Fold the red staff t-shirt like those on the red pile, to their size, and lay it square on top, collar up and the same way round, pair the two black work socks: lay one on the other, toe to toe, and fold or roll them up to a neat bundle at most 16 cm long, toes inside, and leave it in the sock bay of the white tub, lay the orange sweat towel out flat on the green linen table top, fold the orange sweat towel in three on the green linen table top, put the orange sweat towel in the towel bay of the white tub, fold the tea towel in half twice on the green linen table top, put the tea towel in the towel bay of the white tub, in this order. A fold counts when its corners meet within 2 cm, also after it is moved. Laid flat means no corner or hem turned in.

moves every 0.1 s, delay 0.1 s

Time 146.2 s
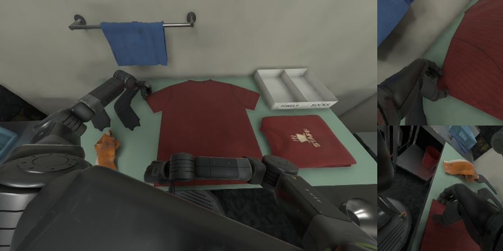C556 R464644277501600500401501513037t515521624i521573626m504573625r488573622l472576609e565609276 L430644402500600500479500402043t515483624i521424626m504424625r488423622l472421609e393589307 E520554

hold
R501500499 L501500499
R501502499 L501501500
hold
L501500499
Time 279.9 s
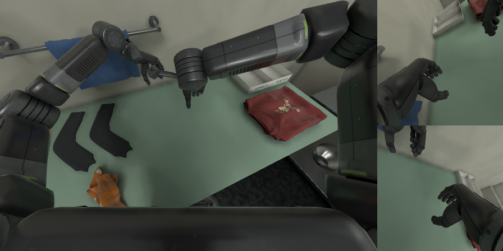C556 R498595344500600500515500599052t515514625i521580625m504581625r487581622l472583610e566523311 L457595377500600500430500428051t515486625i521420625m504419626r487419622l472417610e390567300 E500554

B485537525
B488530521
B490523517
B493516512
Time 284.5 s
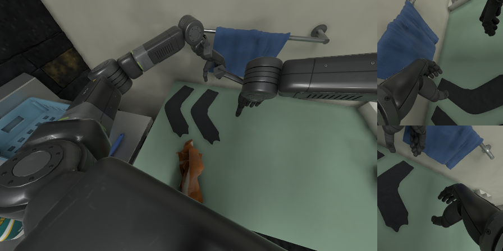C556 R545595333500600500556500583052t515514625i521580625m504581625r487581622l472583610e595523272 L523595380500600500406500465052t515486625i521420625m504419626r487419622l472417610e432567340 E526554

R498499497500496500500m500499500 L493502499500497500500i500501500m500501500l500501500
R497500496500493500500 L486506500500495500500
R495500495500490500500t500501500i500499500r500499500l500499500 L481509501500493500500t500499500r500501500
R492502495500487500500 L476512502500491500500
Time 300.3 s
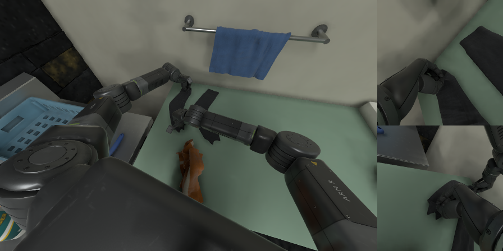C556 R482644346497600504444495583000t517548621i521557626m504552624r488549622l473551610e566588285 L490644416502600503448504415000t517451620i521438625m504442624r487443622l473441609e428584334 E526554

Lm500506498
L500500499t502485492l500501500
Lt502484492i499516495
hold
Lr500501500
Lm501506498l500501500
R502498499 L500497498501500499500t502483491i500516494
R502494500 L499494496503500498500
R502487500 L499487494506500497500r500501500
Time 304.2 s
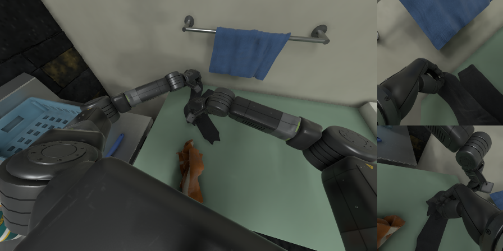C556 R502623342497600504444495583000t517548621i521557626m504552624r488549622l473551610e586577281 L507623403523590538453544424000t517451620i522439626m504444624r487446622l472443609e416592326 E526554

R518499492e516496491 L518501491502500499500
R516500493 L516500493
R514504495 L514503495l500501500
R512511497 L512508497501500499500
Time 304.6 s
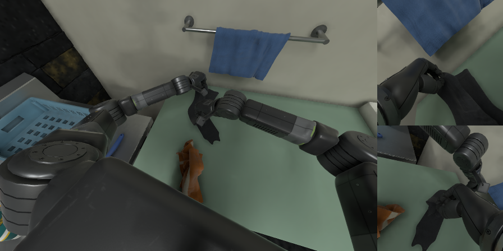C556 R509623340497600504444495583000t517548621i521557626m504552624r488549622l473551610e593577277 L514624400524589540454546424000t517452620i521439626m504444624r487446622l472443609e421595326 E526554

R510518498 L511515499
R510523498 L510520501500500500500
R510524497 L510521502498500501500
R511522496 L511519502497500502500
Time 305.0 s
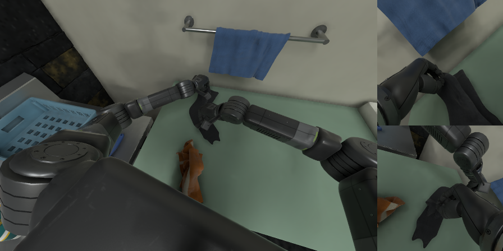C556 R514629339497600504444495583000t517548621i521557626m504552624r488549622l473551610e595580274 L518629400525588540454547425000t517452620i521439626m504444624r487446622l472444609e425599325 E526554

R512521495 L514517502495500503500e517498507
R513519494 L514516503495500504500
R513517494 L514514504495500504500t502482491
R512515494 L513512504495500503500
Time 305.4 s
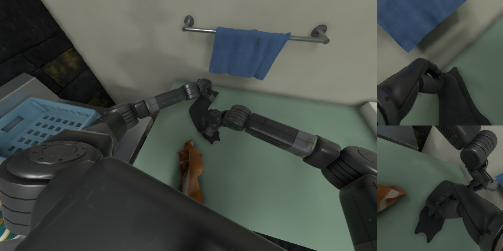C556 R517637338497600504444495583000t517548621i521557626m504552624r488549622l473551610e597584270 L522636401522591535453542423000t517452620i521439626m504444624r487446622l472444609e432599327 E526554

R509511495 L511508502496500502500
R506507496 L507505501497500502500m500506497
R504502498 L503502500r500501500
hold
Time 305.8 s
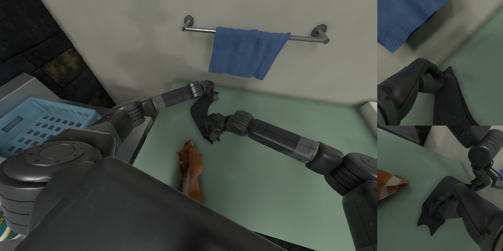C556 R521642336497600504444495583000t517548621i521557626m504552624r488549622l473551610e599586267 L527641402518594529451535420000t517451621i521438626m504444624r487446622l472444609e437598328 E526554

hold
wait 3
R499499499
hold
hold
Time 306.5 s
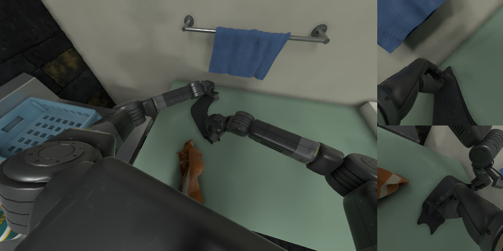C556 R522643336497600504444495583000t517548621i521557626m504552624r488549622l473551610e599586267 L527641402518594529451534420000t517451621i521438626m504444624r487447622l472444609e438598329 E526554

R500499499
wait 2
R501500497 L500499499499500501500
R502502496 L501500499497500502500
R503502495t501513494i499486495m501497499r500502500l500502500 L502501500494500503500
Rt499499500i500494498m500501501r500506500l500505500 L503502500491500505500
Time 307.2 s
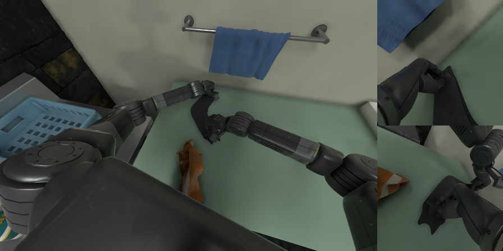C556 R522643336497600504444495583000t517548621i521557626m504552624r488549622l473551610e600587267 L527641402517595528450532419000t517451621i521438626m504444624r487447622l472444609e439598329 E526554

R501499497t499488503i500501499m500506501r500507500l500507500 L502502502489500507500
R501499497t498488503i500499499m500505501r500506500 L503501501489500507500t501485493i499516494m501505498
R501499497t498485503i500504499m500509501r500508500l500505500 L503500500491500506500t501489495i499514495m500504498
R502499497t499492501i500502500m500503501r500504500l500504500e502497499 L502499500494500504500t500491496i499513496m500503499
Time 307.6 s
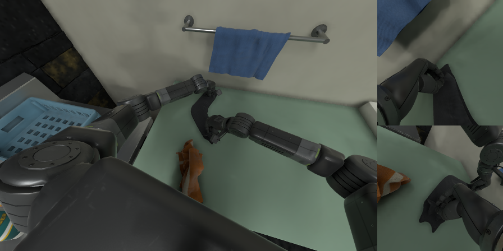C556 R522643335497600504444495583003t515539624i521557625m504557625r488556622l473558609e600587266 L527643402509598515448517416000t517451621i521438626m504444624r487447622l472444609e444593332 E526554

R502499496t500490500i500506500m500505500r500506500l500506500e503497499 L501499500t500496498i499510497m500502499r500498500l500499500
R503499496t500495500i500502500m500501500r500502500l500504500e503498498 L501499501499500501500t499507501i499506498m500499500r500495500l500496500
R502500496t500491500i500506500m500505500r500506500l500507500e503500498 L501499501t498514503i500501499m500495500r500492500l500493500
R502499496t500495500i500502500m500503500r500503500l500504500 L502498501t498514504m500496501r500495500
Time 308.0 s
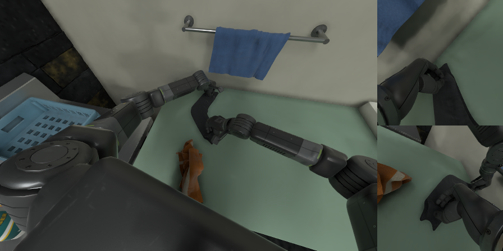C556 R523643334497600504444495583019t515529625i521562625m504562625r488563622l473564610e601586265 L528643403506599509448511415000t517453621i521440626m504444624r487445621l472443609e447591333 E526554

R502499495t500492499i500505500m500506500r500506500l500506500 L501499501t499515503i500495501m500494501r500494500l500494500
R503499495t501495499i500503500m500503500r500503500l500502500 L502498502t500509501i500497500r500497500
Rt501493499i500506500m500505500r500505500l500505500 L502499502t500510500i500495500m500495500r500495500l500495500
R502499497t500499500m500504500r500504500 L502499502t500506500i500499500m500499500r500498500l500498500
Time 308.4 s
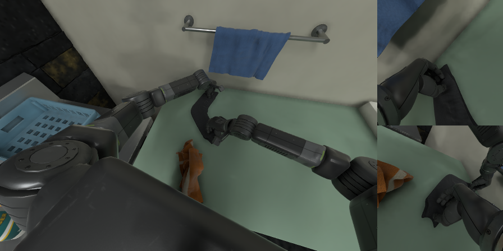C556 R524643332497600504444495583031t515521624i521567625m504568625r488568622l472570610e602586264 L528643404505599509448510415016t515469625i521438625m504438625r487437621l472435609e448591333 E526554

R502499497t500499501i500505500m500505500r500505500l500506500 L502499503t500509500i500495500m500495500r500495500l500495500
R501498497t500500501i500504500m500505500r500504500l500505500 L502499503i500497500m500497500r500497500l500497500
R500492498t500498501i500504500m500505500r500504500l500505500 L502499502t500509500i500494500m500494500r500494500l500494500
R500485499500501500500t500499500m500503500l500502500 L501499501r500497500l500497500
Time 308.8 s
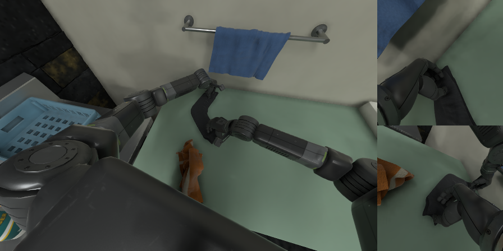C556 R524643332497600504444495583039t515519624i521573625m504573625r488574622l472576610e603586264 L529643405505599509448511415029t515477624i521433625m504433625r487432621l472430609e450590334 E526554

R501482499499506500500t500497500i500504500m500503500r500504500l500503500 Lt500508500i500495500m500495500r500495500l500495500
R502483498498511499500t500498500i500502500r500502500l500502500 L500498499502500499500t500507500i500496500m500496500l500496500
R502486496497513498500t500496500i500503500m500503500r500504500l500504500 L499492497506500496500t500506500i500496500m500496500r500496500l500496500
R503489495498512498500t500498500r500502500l500502500 L497486494509500494500r500497500
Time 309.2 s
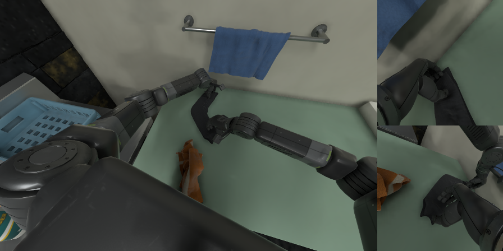C556 R525638331498600503450496587046t515516624i521577625m504577625r487578622l472580610e603585264 L530643406506599510448511415041t515484624i521428625m504427625r487427622l472425609e451590334 E526554

R503493496498509499500t500498500i500502500m500502500r500502500l500502499 L494481491509501494500
R502496496499506499500 L491481489506503496500t500497500
Rt500499500i500501500l500501500 L486482487503504498500t500495500e473496499
R500498498500501500500 L481484485501504499500t500497500l500499500e469493499
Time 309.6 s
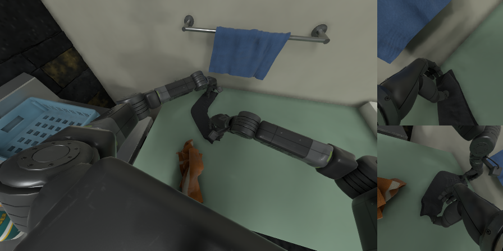C556 R526635330500600501461499592050t515514625i521579625m504580625r487580622l472582609e603584265 L529638404512597519448523417047t515487624i521425625m504425625r487424622l472423609e442593332 E526554

L477485482501504500500t500498500i500499500m500499500
L473486480500505500500r500499500
L472486479500505500500
L472487479500505500500i500499500l500499500
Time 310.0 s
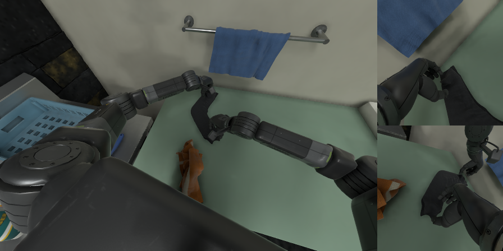C556 R526635330500600500463500593051t515514625i521580625m504580625r487580622l472583609e603585265 L520632397515597521443525422044t515483624i521424625m504424625r487424622l472422609e429590331 E526554

L474488479500505500500
L475487480499505501500
L476488481497506503500
L477488481496507504500m500499500
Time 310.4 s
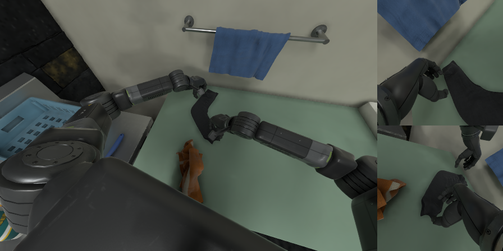C556 R526635330500600500463500593051t515514625i521580625m504580625r487580622l472583609e603585265 L511628391516597520439526425044t515483624i521424625m504424625r487423622l472421609e415587328 E526554

L477488481496507504500
L477489480496507504500
R501499499 L478489480497507504500
L477489480497507504500t500501500i500499500r500499500l500499500
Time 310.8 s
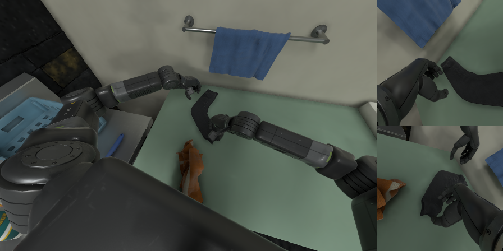C556 R526635330500600500463500593051t515514625i521580625m504580625r487580622l472583609e603585265 L501624383513598514432519429044t515483624i521424625m504423625r487423622l472421609e406581325 E526554

L477490480496506504500
L477490480496506504500
L478490480496507504500
L478490480497507504500
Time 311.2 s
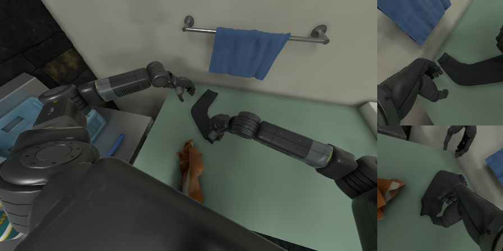C556 R526635330500600500463500593051t515514625i521580625m504580625r487580622l472583609e603585265 L491620375508599508424512436045t515484624i521423625m504423625r487422621l472420609e398575322 E526554

L477491479497507504500
L477493479497507504500
R500499499 L479494480496506504500
L481494482496505503500
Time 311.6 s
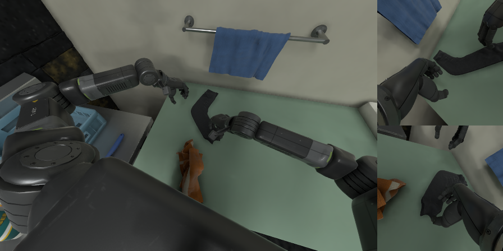C556 R526635330500600500463500593051t515514625i521580625m504580625r487580622l472583609e603585265 L482617367504600504418505443046t515484624i521423625m504423625r487422621l472420609e390569317 E526554

L486495486497504502500
L491496490499503501500
hold
L499498498
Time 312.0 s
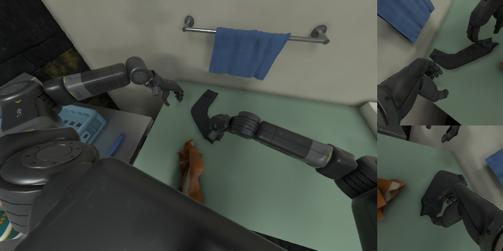C556 R526635330500600500463500593051t515514625i521580625m504580625r487580622l472583609e603585265 L476615362501600500415501447046t515484624i521423625m504423625r487422621l472420609e386565313 E526554

hold
L500499499500500501500
hold
L501499499
hold
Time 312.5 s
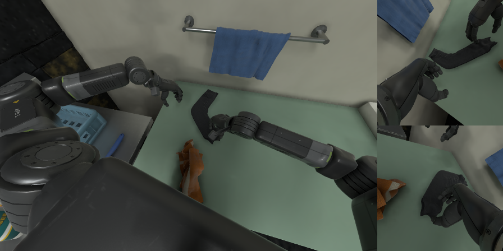C556 R526635330500600500463500593051t515514625i521580625m504580625r487580622l472583609e603585265 L475615361500600500415500448046t515484624i521423625m504423625r487422621l472420609e386565313 E526554

R501501499l500499500
R500504499501500500500
R500508498503501501500t500503500i500499500m500499500r500498500l500498500
R499511498504502502500t500508500i500496500m500498500
R500512497504503502500t500502500i500499500m500499500r500498500l500498500
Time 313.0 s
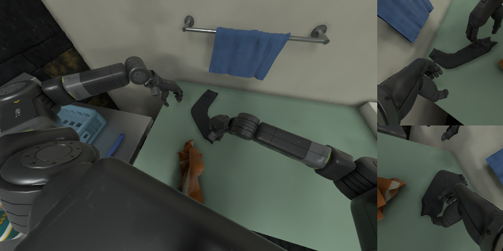C556 R526637330500600502463498593051t515514625i521580625m504580625r487580622l472582609e603586264 L475615361500600500415500448046t515484624i521423625m504423625r487422621l472420609e386565313 E526554

R500510498503502501500t500507499i500496500m500497500
R500508498503501501500t500498500i500499500m500499500
R500508499m500499500
R500508499i500501500
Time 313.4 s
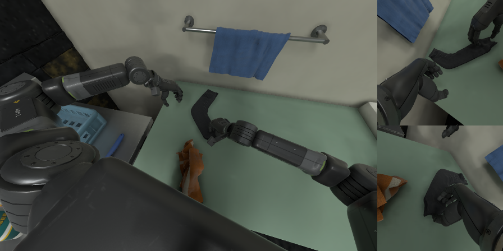C556 R526641330498600506465493594042t515520624i521576625m504577625r487578622l472580609e603590261 L475615361500600500415500448046t515484624i521423625m504423625r487422621l472420609e386565313 E526554

R500507499e499501501
R500505499500500500500
R501504500
R501503499
